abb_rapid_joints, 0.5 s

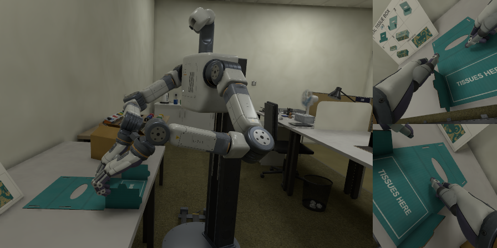R joints 61 -10 -90 67 38 -79 80, 490 178 10, -23 -1 -97, 97 4 -23, 0, tips 64 96 80, 23 80 105, 5 85 111, -13 78 106, -31 68 91. L joints 4 47 -2 103 49 -63 -2, 518 383 54, 2 0 -100, -97 24 -2, 0, tips 64 -96 79, 23 -79 102, 5 -84 111, -13 -79 106, -32 -68 91. Torso joints 727. Base. Camera 612 1052 394, -41 -89 -18, -91 41 5
T_ROB_R: MoveAbsJ [61.0,-10.3,-90.1,67.0,38.5,-79.4,80.0], vmax, fine, tool0;
T_ROB_R: g_MoveTo 0.0;
T_ROB_R: Set_thumb [64.4,95.9,80.2];
T_ROB_R: Set_index [23.2,80.2,104.6];
T_ROB_R: Set_middle [5.4,84.7,111.3];
T_ROB_R: Set_ring [-13.4,78.2,106.1];
T_ROB_R: Set_little [-31.4,68.3,91.3];
T_ROB_L: MoveAbsJ [3.7,47.0,-2.4,103.5,49.3,-62.9,-2.3], vmax, fine, tool0;
T_ROB_L: g_MoveTo 0.0;
T_ROB_L: Set_thumb [64.0,-95.8,79.4];
T_ROB_L: Set_index [23.0,-78.8,101.6];
T_ROB_L: Set_middle [4.8,-84.2,111.0];
T_ROB_L: Set_ring [-13.3,-78.8,105.8];
T_ROB_L: Set_little [-31.6,-68.5,90.9];
Set_torso [726.5];
Set_base [0.0,0.0,0.0];

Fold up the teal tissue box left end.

T_ROB_R: MoveAbsJ [60.6,-10.6,-89.9,65.5,39.6,-78.6,78.6], vmax, fine, tool0;
T_ROB_R: Set_index [22.6,80.5,104.7];
T_ROB_R: Set_middle [5.5,92.9,115.6];
T_ROB_R: Set_ring [-13.3,78.1,106.0];
T_ROB_R: Set_little [-31.4,68.2,91.2];
T_ROB_L: MoveAbsJ [2.1,44.6,-8.3,102.2,51.3,-58.8,-11.1], vmax, fine, tool0;
T_ROB_L: Set_thumb [64.5,-96.2,78.6];
T_ROB_L: Set_index [24.3,-80.7,107.0];
T_ROB_L: Set_middle [4.8,-84.9,111.8];
T_ROB_L: Set_little [-31.4,-68.9,91.4];
Set_torso [725.6];
Set_base [0.0,0.1,0.0];
